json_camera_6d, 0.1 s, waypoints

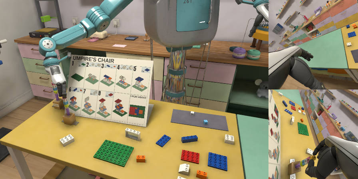R -309 30 853, 3 87 49, 44 43 -79, 8, tips 17 30 107, 18 64 108, 6 43 74. L 564 -229 858, 2 87 49, -32 -45 83, 96, tips 15 12 123, 21 -106 124, 4 -106 125. Base. Camera 580, -2 -87 -49
{"right": {"position": [-0.309, 0.030, 0.853], "rotation": [0.896, -0.235, 0.376, 0.443, 0.425, -0.789], "gripper": 0.008, "thumb": [0.017, 0.030, 0.107], "index": [0.018, 0.064, 0.108], "middle": [0.006, 0.043, 0.074]}, "left": {"position": [0.564, -0.229, 0.858], "rotation": [-0.946, 0.178, -0.272, -0.324, -0.453, 0.830], "gripper": 0.096, "thumb": [0.015, 0.012, 0.123], "index": [0.021, -0.106, 0.124], "middle": [0.004, -0.106, 0.125]}, "base": [0.000, 0.000, 0.000]}

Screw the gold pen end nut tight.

{"right": {"position": [-0.310, 0.030, 0.854], "rotation": [0.902, -0.226, 0.369, 0.432, 0.426, -0.795], "gripper": 0.001, "thumb": [0.017, 0.034, 0.107], "index": [0.018, 0.056, 0.108], "middle": [0.006, 0.043, 0.073]}, "left": {"position": [0.564, -0.229, 0.858], "rotation": [-0.946, 0.178, -0.272, -0.324, -0.453, 0.830], "gripper": 0.096, "thumb": [0.015, 0.012, 0.123], "index": [0.021, -0.106, 0.124], "middle": [0.004, -0.106, 0.125]}, "base": [0.000, 0.000, 0.000]}
